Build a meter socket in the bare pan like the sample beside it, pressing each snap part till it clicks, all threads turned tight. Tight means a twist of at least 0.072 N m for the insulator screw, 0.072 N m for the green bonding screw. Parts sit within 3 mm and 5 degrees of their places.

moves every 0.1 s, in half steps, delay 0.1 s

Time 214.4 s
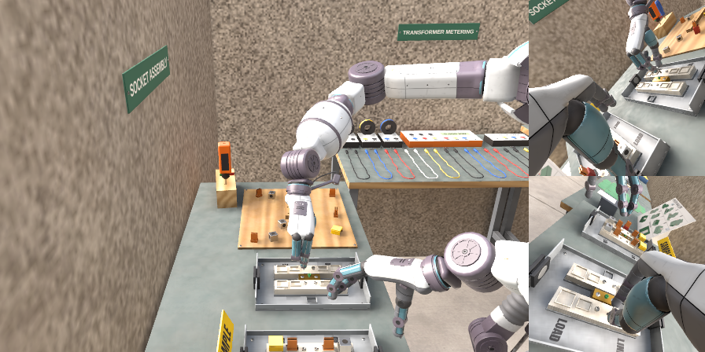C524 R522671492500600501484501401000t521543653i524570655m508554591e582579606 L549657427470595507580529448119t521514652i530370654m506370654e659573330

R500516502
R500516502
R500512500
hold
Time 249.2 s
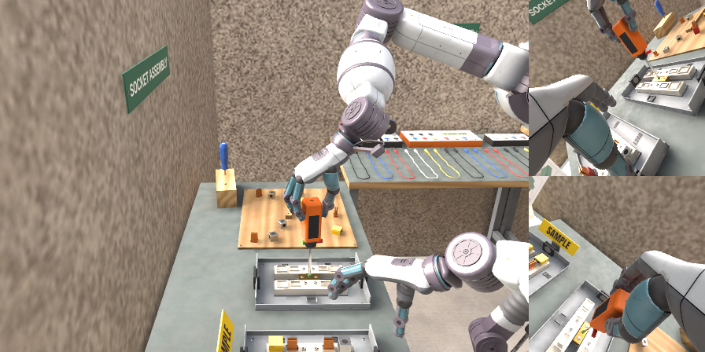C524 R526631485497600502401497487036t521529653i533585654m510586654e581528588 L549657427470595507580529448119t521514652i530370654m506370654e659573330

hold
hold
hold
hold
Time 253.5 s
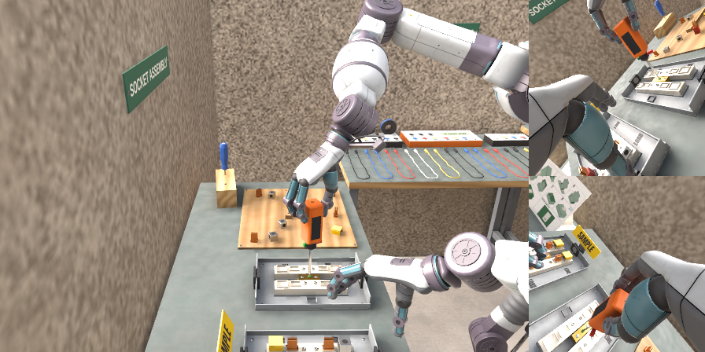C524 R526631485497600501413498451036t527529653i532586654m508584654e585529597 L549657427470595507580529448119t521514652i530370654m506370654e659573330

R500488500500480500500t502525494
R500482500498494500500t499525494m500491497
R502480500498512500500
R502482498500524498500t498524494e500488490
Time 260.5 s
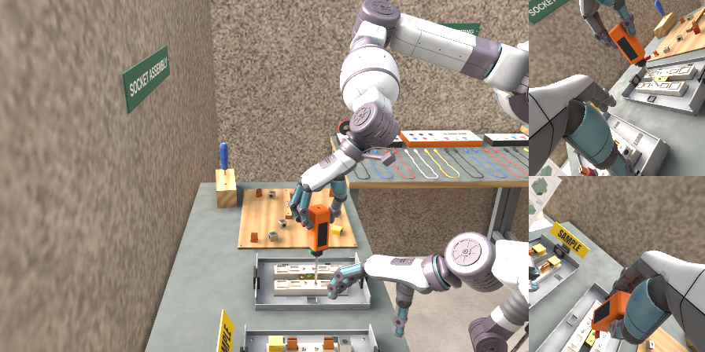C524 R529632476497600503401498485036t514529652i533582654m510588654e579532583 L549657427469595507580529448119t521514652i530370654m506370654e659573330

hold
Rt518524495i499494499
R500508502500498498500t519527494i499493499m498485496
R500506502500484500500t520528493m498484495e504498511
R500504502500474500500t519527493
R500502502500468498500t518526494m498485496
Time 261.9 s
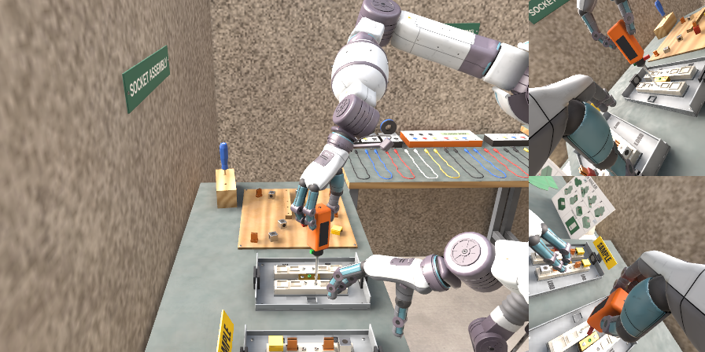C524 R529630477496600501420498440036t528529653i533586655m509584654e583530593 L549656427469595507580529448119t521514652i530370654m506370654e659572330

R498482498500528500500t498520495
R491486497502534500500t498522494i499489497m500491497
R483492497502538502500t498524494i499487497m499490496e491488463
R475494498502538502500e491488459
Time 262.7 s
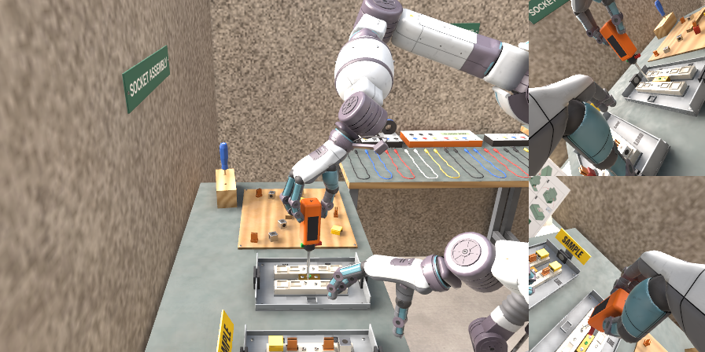C524 R524626476497600503402498479036t525529653i533586654m508585654e580528584 L549657427469595507580529448119t521514652i530370654m506370654e659572330

R498504500502510500500t498524493i500488497
hold
R502500500
R500500500500500502500
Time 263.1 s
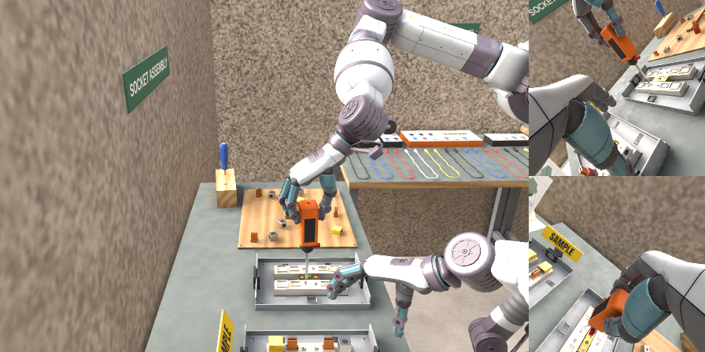C524 R523628476498600504401499488036t523529653i533586654m508586654e579529580 L549657427470595507580529448119t521514652i530370654m506370654e659573330

hold
Rt499524494
hold
hold
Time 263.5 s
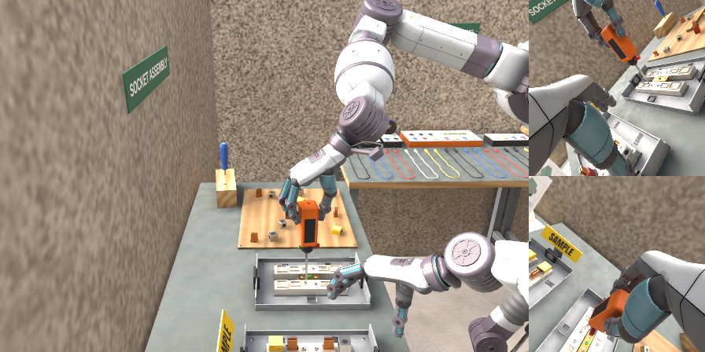C524 R523628476497600504401498488036t523529653i534585654m508586654e579529580 L549657427470595507580529448119t521514652i530370654m506370654e659573330

R501502506
R500504510
R499504508t499524494i499490498m500488496
R499502504
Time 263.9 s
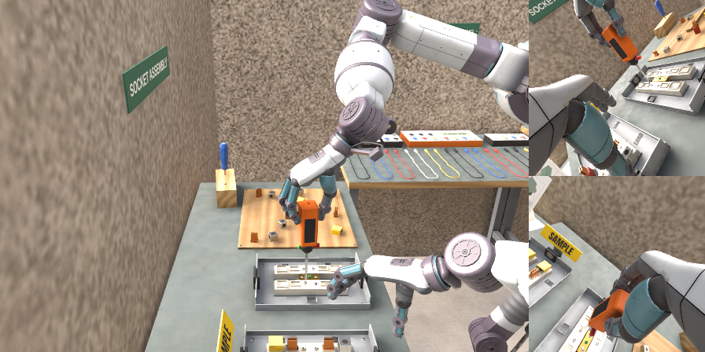C524 R523629477497600504401498488036t522529653i534585654m508586654e579529581 L549657427470595507580529448119t521514652i530370654m506370654e659573330

R500504500
R500508500
Rt499523494m499489496
hold
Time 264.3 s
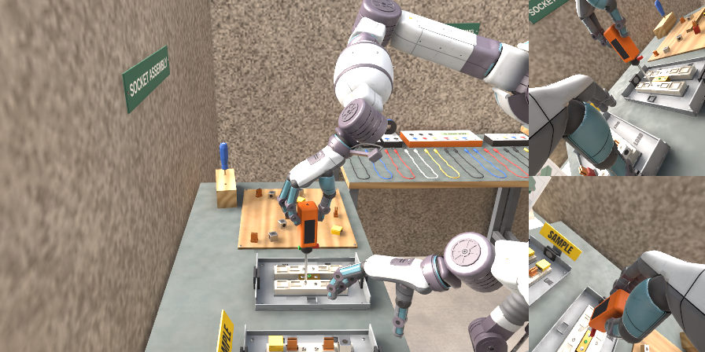C524 R522630478497600504401498488036t521529653i533585654m509586654e579530581 L549657427470595507580529448119t521514652i530370654m506370654e659573330

hold
hold
R500498500
R500494500
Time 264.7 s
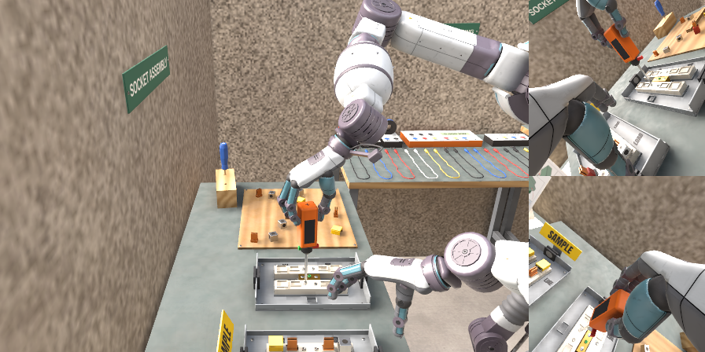C524 R523630478497600504401498488036t520529653i533585654m509587654e579530581 L549657427470595507580529448119t522514652i530370654m506370654e659573330

R500494498
R499494496
R499498496
R500500498
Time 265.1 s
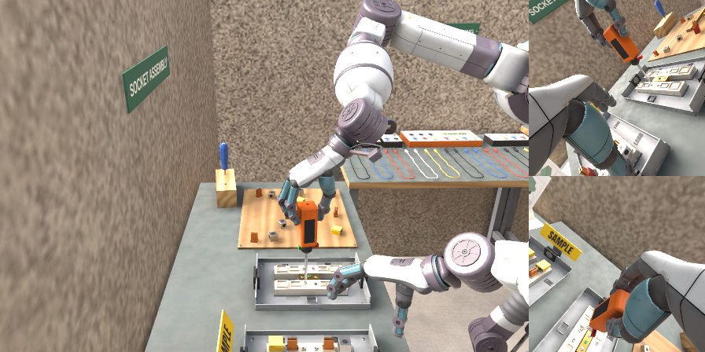C524 R522629477497600504401498488036t520529653i533585654m509587654e579530581 L549657427470595507580529448119t521514652i530370654m506370654e659573330

R500504500
R500504502
Re502494498
hold
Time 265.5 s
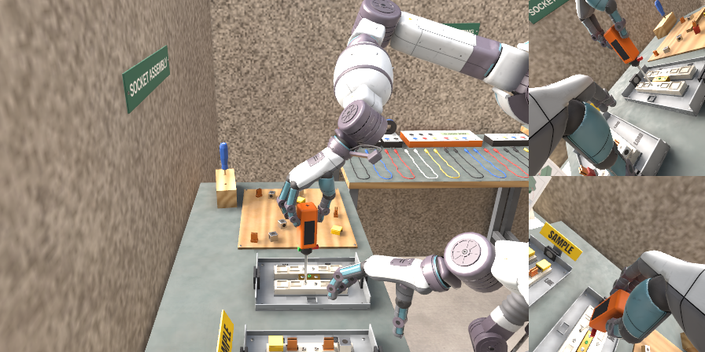C524 R522630477497600504401498488036t520529653i533585654m509587654e579531581 L549657427470595507580529448119t521514652i530370654m506370654e659573330

hold
hold
hold
R500504500
R500508500
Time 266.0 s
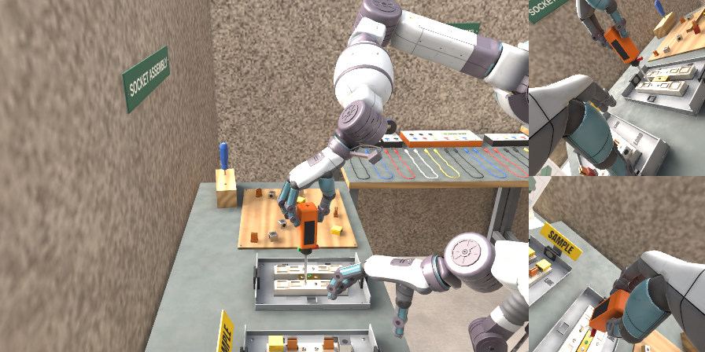C524 R522630478497600504401498488036t520529653i533585654m509587654e579530581 L549657427470595507580529448119t521514652i530370654m506370654e659573330

R500514500
R500520500
R500522500t502523495m500487496
Rt503524494i499490498m500486496
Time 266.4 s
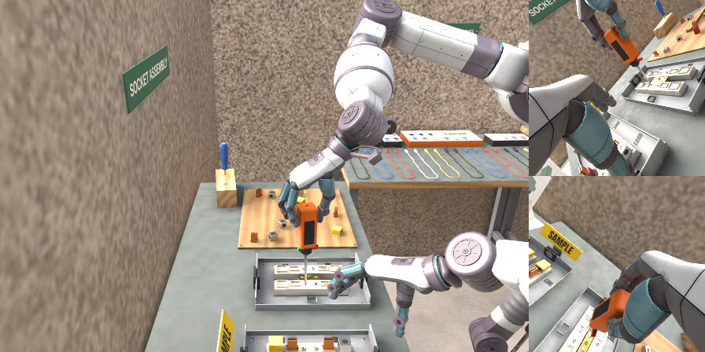C524 R522631477497600504401497488036t518529653i533585654m509587654e578531580 L549657427469595507580529448119t521514652i530370654m506370654e659573330

Rt505527493i499489497
R500520502m499486496
hold
Ri499488497
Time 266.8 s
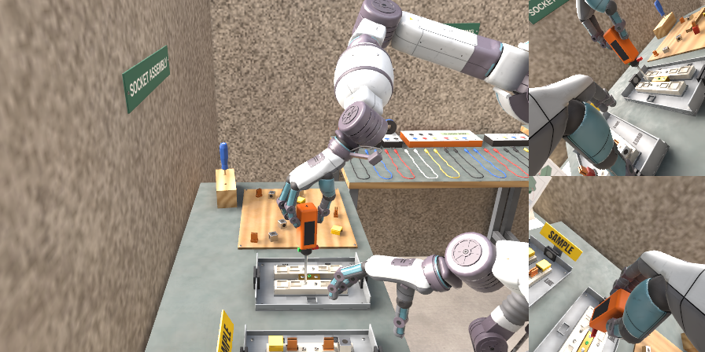C524 R522631477497600504401497488036t519530653i533585654m510587654e578531580 L549657427470595507580529448119t522514652i530370654m506370654e659573330

hold
Rt504528492m499485495
hold
hold
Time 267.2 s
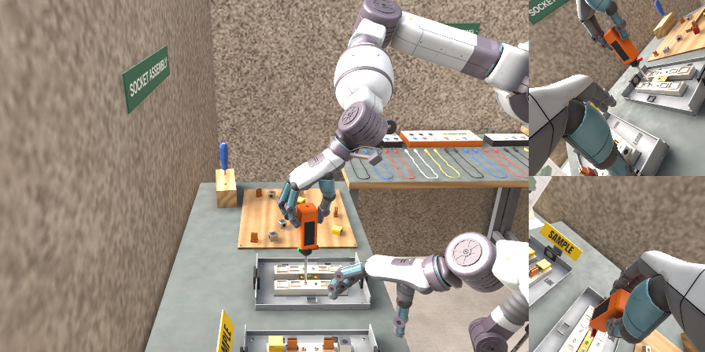C524 R522631477497600504401497488036t520530653i534585654m510587654e578531581 L549657427470595507580529448119t521514652i530370654m506370654e659573330

hold
hold
hold
hold
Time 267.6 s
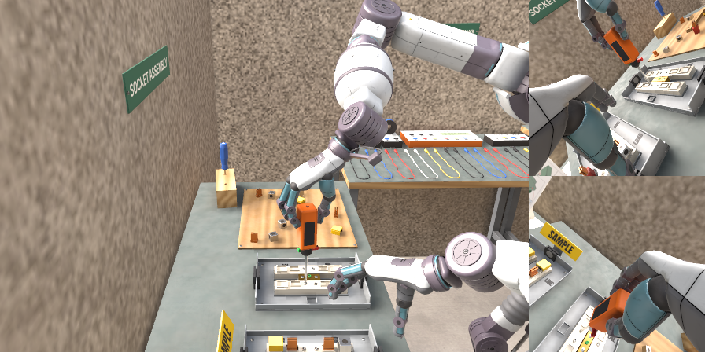C524 R522631477497600504401497488036t520530653i534585654m510587654e578531581 L549657427469595507580529448119t521514652i530370654m506370654e659573330

hold
hold
hold
hold
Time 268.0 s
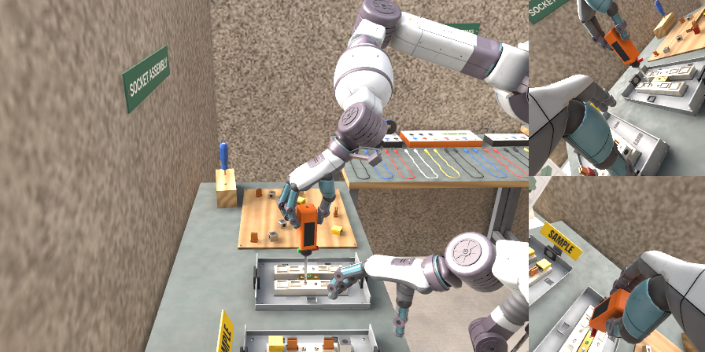C524 R522631477497600504401497488036t520530653i534585654m510587654e578531581 L549657427469595507580529448119t522514652i530370654m506370654e659573330

hold
hold
hold
hold
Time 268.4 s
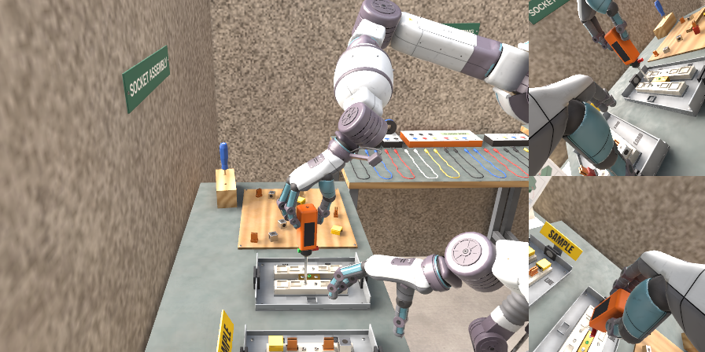C524 R522632477497600504401497488036t520530653i534585654m510587654e578531581 L549657427469595507580529448119t521514652i530370654m506370654e659573330

hold
hold
hold
hold
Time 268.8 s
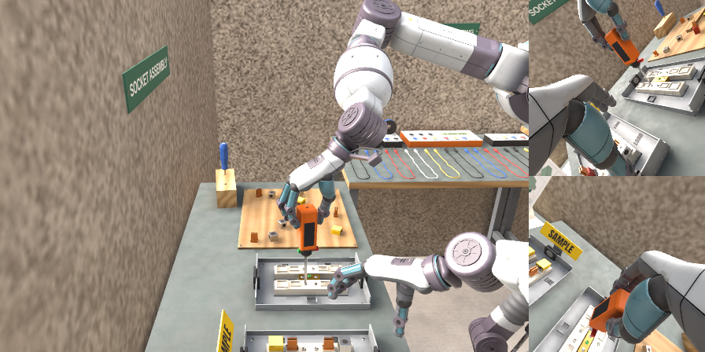C524 R522632477497600504401497488036t520530653i534585654m510587654e578531581 L549657427469595507580529448119t521514652i530370654m506370654e659573330

hold
hold
hold
hold
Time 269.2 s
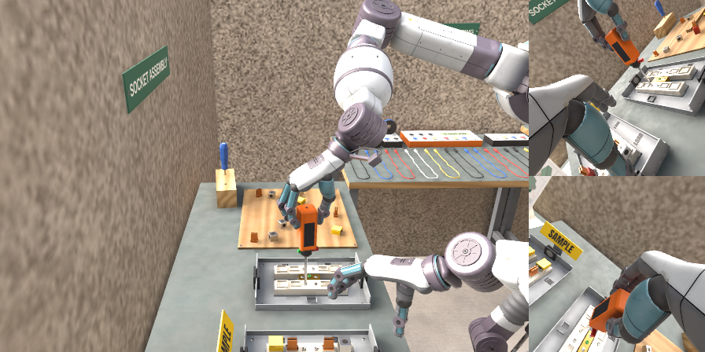C524 R522632477497600504401497488036t520530653i534585654m510587654e578531581 L549657427469595507580529448119t521514652i530370654m506370654e659573330

hold
hold
hold
hold
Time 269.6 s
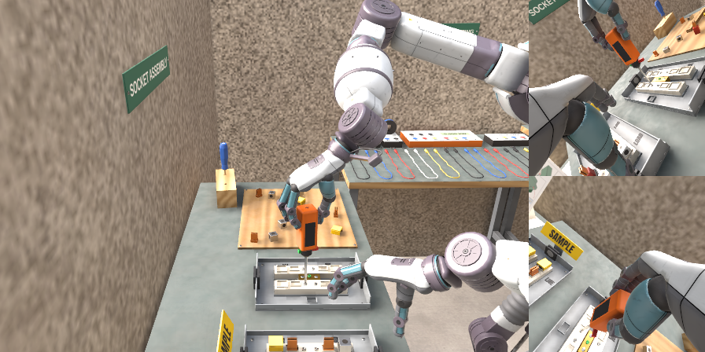C524 R522632477497600504401497487036t517529652i534583654m510588654e578531581 L549657427469595507580529448119t521514652i530370654m506370654e659573330

Rt508527493i498491498m498485496
hold
Rt513526494i499494498m498486496
Rt515525495i499495499
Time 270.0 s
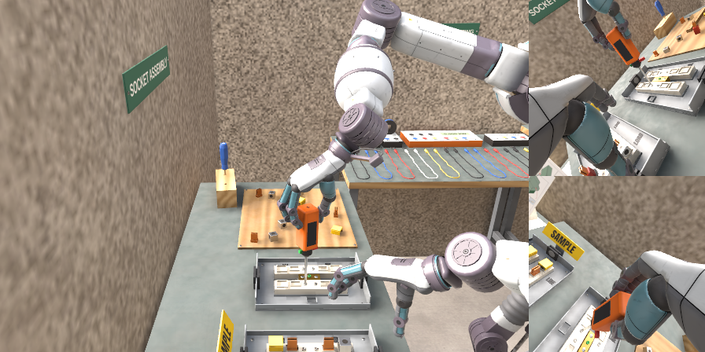C524 R523632477496600504401497486036t512529652i533581653m510588654e578531581 L549657427469595507580529448119t522514652i530370654m506370654e659573330

Rt516524495i499496499m498487497
Rt516523495
hold
Rt517523495
hold
R498510502500496498500t517524495m498486496
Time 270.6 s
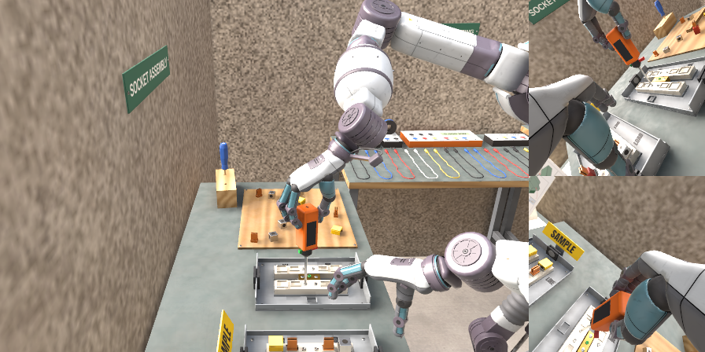C524 R522632477496600504401497486036t513529652i533582653m510588654e578531581 L549657427469595507580529448119t521514652i530370654m506370654e659573330

R498508502500482498500
R498506502500470498500t518524495e507502525
R498504500500464498500t516526494i499493498m498486496
R498502498500462498500t513527493i499491498m498486496
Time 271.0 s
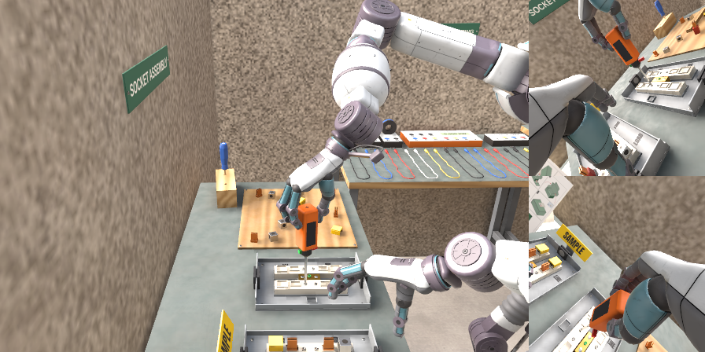C524 R522632478496600504406498466037t521529653i533584654m510587654e580531586 L549656427469595507580529448119t521514652i530370654m506370654e659572330

R500500498500462498500
R500498498500462500500t507527493i498488497e506502523
R498496500500460500500t503527493
R498492500498468500500t500526493i499487497m500490497e507496517
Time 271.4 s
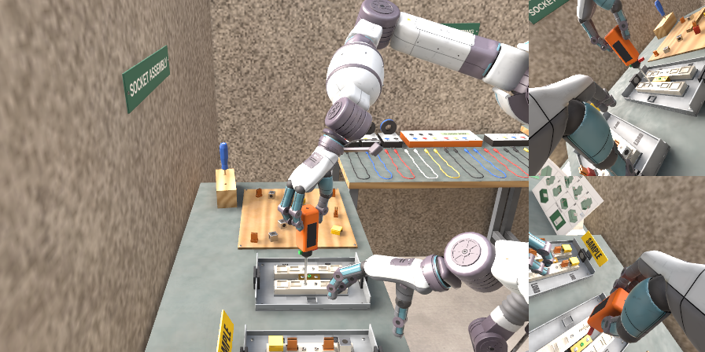C524 R522632477496600503419499442036t528529653i533586654m508584654e581532591 L549657427470595507580529448119t522514652i530370654m506370654e659573330

R498486502498484500500t498525494e508488509
R500482500498502500500
R502482500500520500500t498524494i499487497
R502466502500524500500t498522494i499488497m499490496
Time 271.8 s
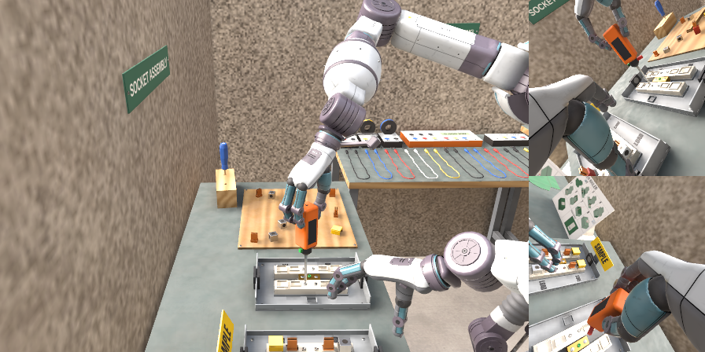C524 R522629477496600502420498440036t526529653i533586654m509585655e582530591 L549657427470595507580529448119t522514652i530370654m506370654e659573330

R503444506500518500500t498521495i499489498m499491497e514462498
R503430526500512500500t498519495i499490498m499492497e526454522
R502430557500510500500t498519495e537456546
R495444586500510500500t498518496i500491498e540472564
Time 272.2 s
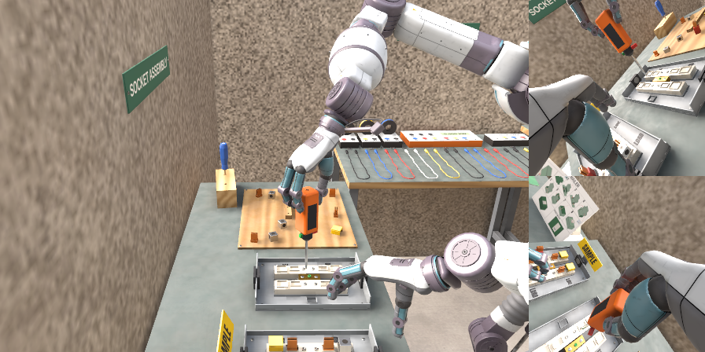C524 R522617482496600503414498449037t524529653i533586655m508586655e586522595 L549657426469595507580530448119t521514652i530370654m506370654e659572330

R486466604500510500500t498518496e542484574
R479488609500512498500m500491497e540496576
R473496611502512500500e539500570
R471498609502512500500e536508567
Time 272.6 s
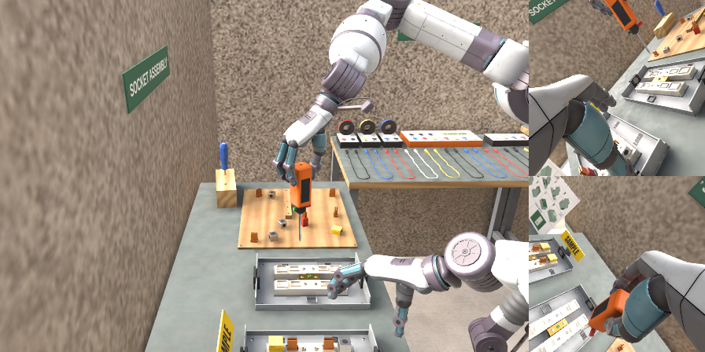C524 R520613501496600503411498455037t522529653i534586655m509587655e593520607 L549657427470595507580529448119t521514652i530370654m506370654e659573330

R469496607502510500500e536508563
R467498608502510500500t499517496i499492498e535512557
R464496606502512500500e534510553
R460498607502512500500t498517496e531508547
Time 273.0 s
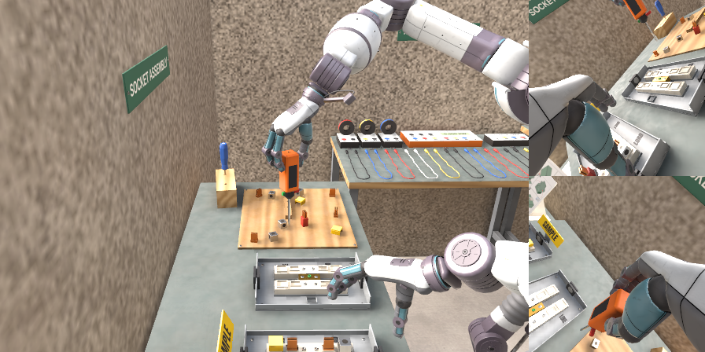C524 R512612525496600504407498463037t521529653i533585654m509587655e602523622 L549657427469595507580529448119t522514652i530370654m506370654e659573330

R458500605500512500500t499518496e530512543
R456498604500512502500e527514540
R453498602502512502500e522516533
R451498602502512500500e519512527
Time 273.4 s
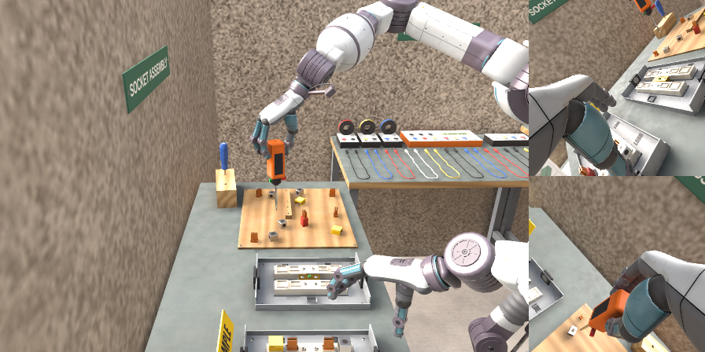C524 R504613546496600505405498470037t520529653i533585654m509587655e607526630 L549657427470595507580529448119t522514652i530370654m506370654e659573330

R449496601502510500500e517516525
R447496599500510502500e512516520
R446498597500512502500e509516517
R444496595500512502500e504516511
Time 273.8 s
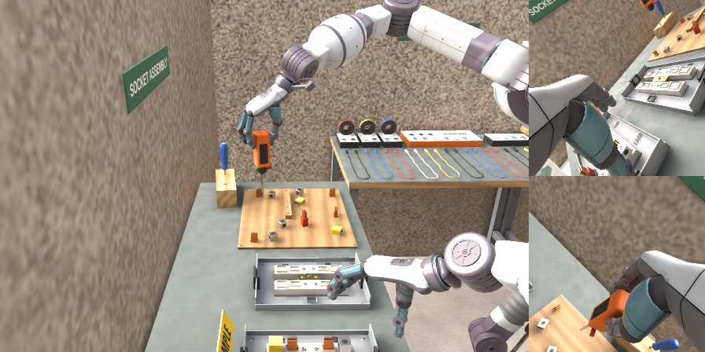C524 R494613563497600505403498476037t520529653i533585654m509587655e609528634 L549657427470595507580529448119t521514652i530370654m506370654e659573330

R442496596502512500500e497518505
R440500594502512500500e494518501
R437498593502512502500t499518496e489520498
R437498591502512502500e482524493
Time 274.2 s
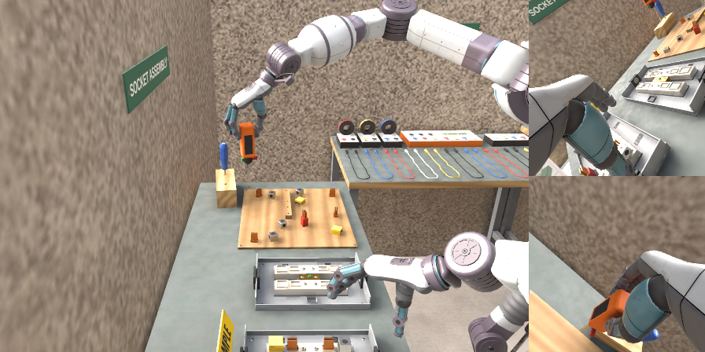C524 R483612582497600506401498485037t520529653i533585654m509587655e609532635 L549656427469595507580529448119t521514652i530370654m506370654e659573330

R437500591502512502500e480524489
R434496585500510502500e474522482
R435504577500510502500e469528477
R448514558500508502500e472528479
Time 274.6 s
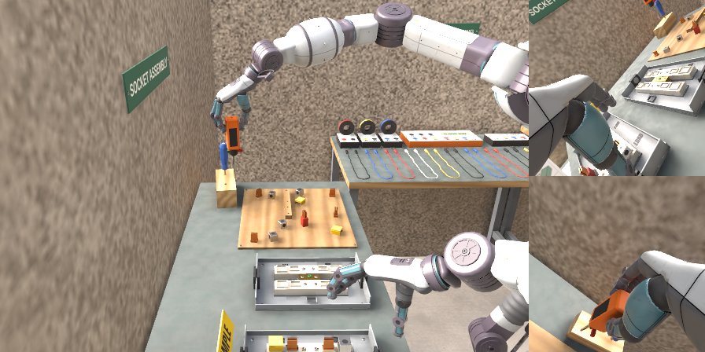C524 R468613602498600506400499493037t519529653i533585654m509587655e603539632 L549657427470595507580529448119t522514652i530370654m506370654e659573330

R467524530502506502500e479522484
R486530511e490514492
R496522501e495510497
R500504500
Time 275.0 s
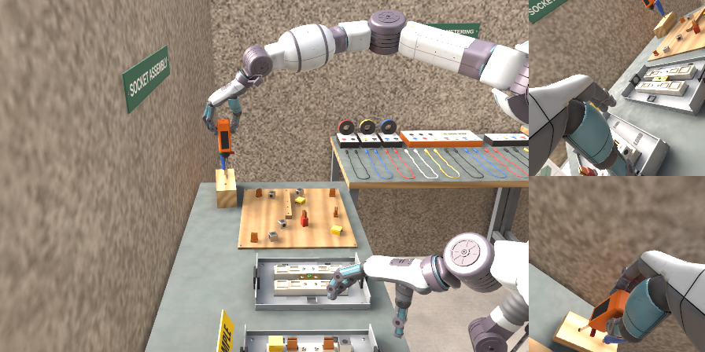C524 R464619607498600507400498496037t519529653i533585654m509587655e600543630 L549657427470595507580529448119t522514652i530370654m506370654e659573330

R502496500500500502500
R502502500
hold
hold
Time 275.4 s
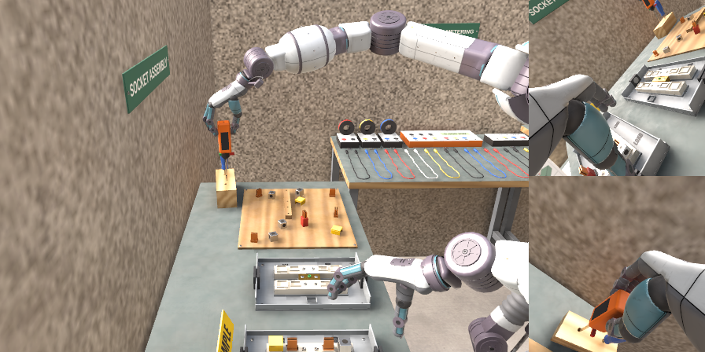C524 R464619607497600507400498496037t519529653i533585654m509587655e600543630 L549657427470595507580529448119t522514652i530370654m506370654e659573330

hold
hold
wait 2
R498502498500502500500
R496508499500506502500
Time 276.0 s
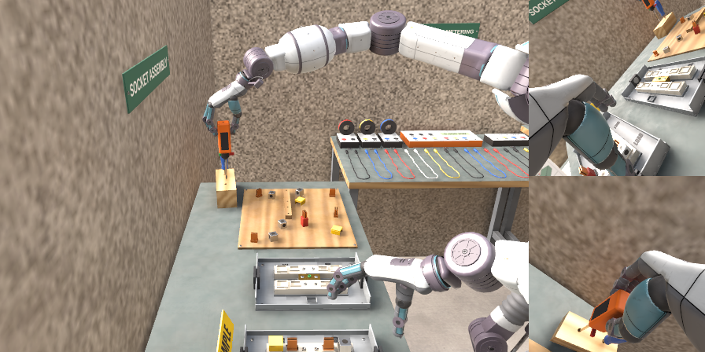C524 R464619607497600507400498496037t519529653i533585654m509587655e600543630 L549657427470595507580529448119t522514652i530370654m506370654e659573330

R496510499
R500508498
R502506498
R502508500
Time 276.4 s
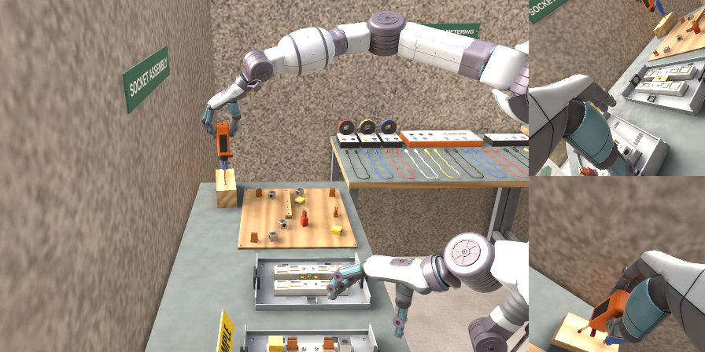C524 R463621606497600507400497498037t519529653i533585654m509587655e600543629 L549657427470595507580529448119t521514652i530370654m506370654e659573330

R500510500
R500510500
R500508500
hold
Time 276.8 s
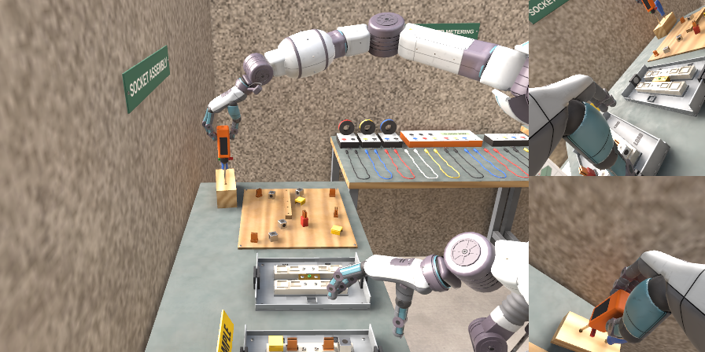C524 R463623607497600507400497498037t519529653i533585654m509587655e599544629 L549657427470595507580529448119t521514652i530370654m506370654e659573330

hold
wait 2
R502506498
R500514498e495500495
R500526500e491504494
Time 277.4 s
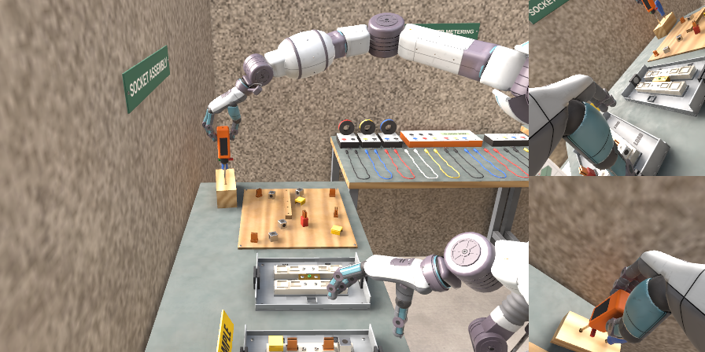C524 R463624607497600507400497498037t519529653i533585654m509587655e599545629 L549657427470595507580529448119t522514652i530370654m506370654e659573330

R500530500
R502540500
R500540500
R500532500
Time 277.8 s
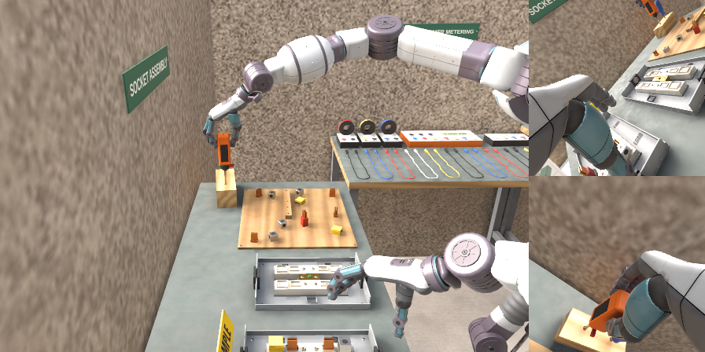C524 R463631606497600507400497498037t519529653i533585654m509587655e598547629 L549657427470595507580529448119t521514652i530370654m506370654e659573330

R502530500
R500518500
R500510500
R500504500
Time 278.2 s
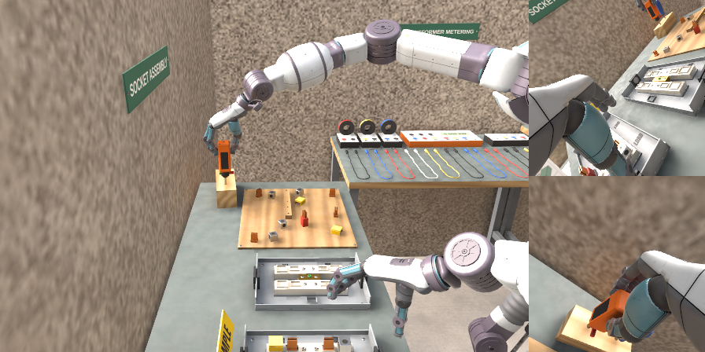C524 R463637607497600507400497498037t519529653i533585654m509587655e597551628 L549657427470595507580529448119t521514652i530370654m506370654e659573330

hold
hold
Rt499518495m500489496
hold
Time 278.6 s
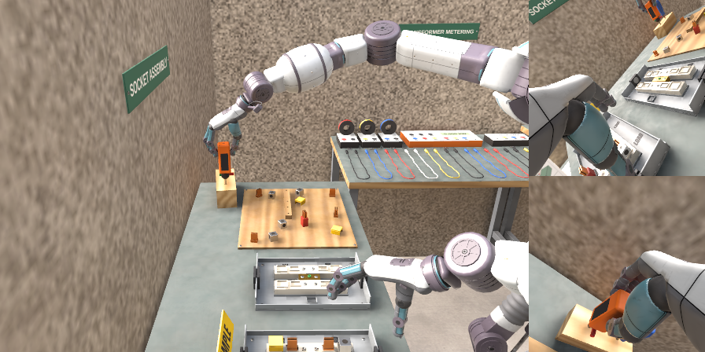C524 R463638607497600507400497498037t519529653i533585654m509587655e597551628 L549657427470595507580529448119t521514652i530370654m506370654e659573330

Rt500509498i500496499m500494498
Rt501500500i500501500m499500500
Rt501500500m499501500
Rt501500500i500501500
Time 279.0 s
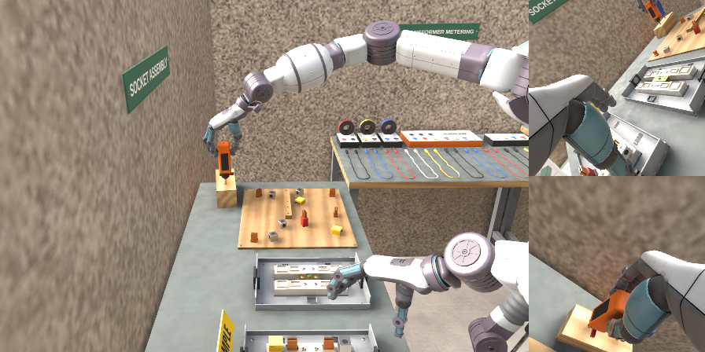C524 R463638607497600507400497498038t519528653i534585654m509587655e597551628 L549657427470595507580529448119t521514652i530370654m506370654e659573330

Rt500499500i500501500m500501500
Ri500502500m500501500
Rt500495500i500505500m500505500
Rt501494500i500507500m500506500
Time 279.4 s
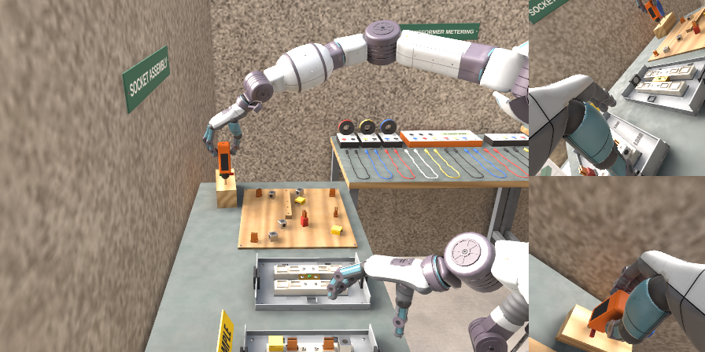C524 R463637607497600507400497498044t519525653i534588654m509590655e597551628 L549657427470595507580529448119t521514652i530370654m506370654e659573330

Rt502496500m500504500
hold
hold
hold
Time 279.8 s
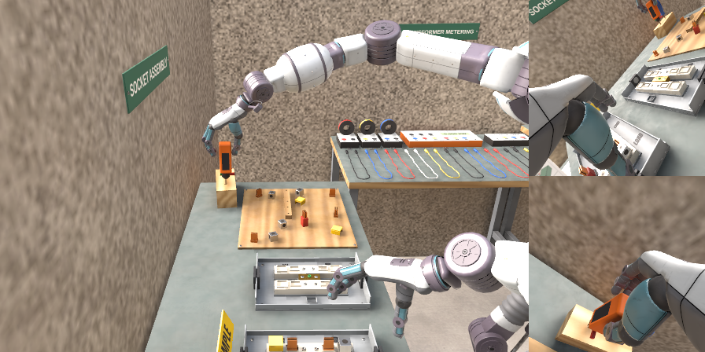C524 R463637607497600507400497498052t521521653i534594654m509594655e597551628 L549657427470595507580529448119t521514652i530370654m506370654e659573330

hold
R500498500
R500490500
R500480500
R500462500e502476498
R502444500
R508432499
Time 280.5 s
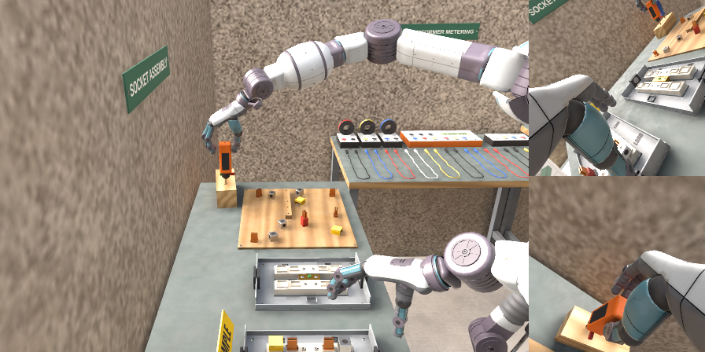C524 R463634607497600507400497498052t521521653i534594654m509594655e598549629 L549657427470595507580529448119t521514652i530370654m506370654e659573330

R522440498
R536456500
R551472501500500498500e542486541
R551486503e540498542
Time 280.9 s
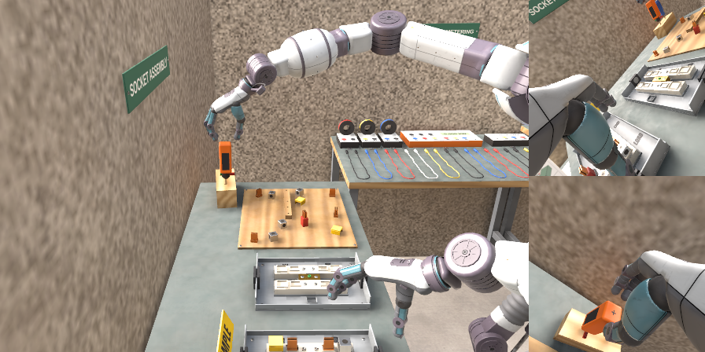C524 R467622606496600507400496498052t521521653i534594654m509594655e602542632 L549657427470595507580529448119t521514652i530370654m506370654e659573330

R535494502e528506530
R514494499500500500500e510498510
R504500497e502498502
R502502498
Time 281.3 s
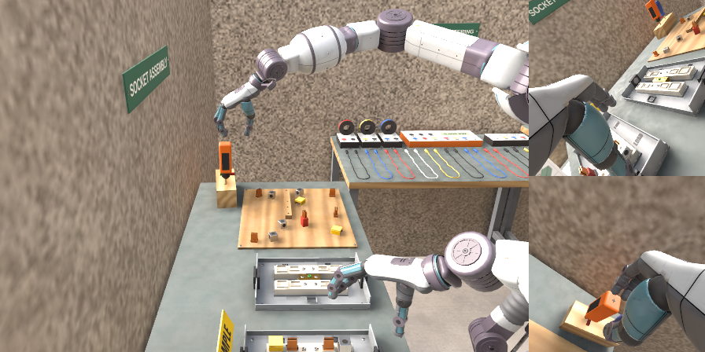C524 R474620607497600507400497498052t521521653i534594654m509594655e608542638 L549657427469595507580529448119t522514652i530370654m506370654e659573330

hold
hold
hold
hold
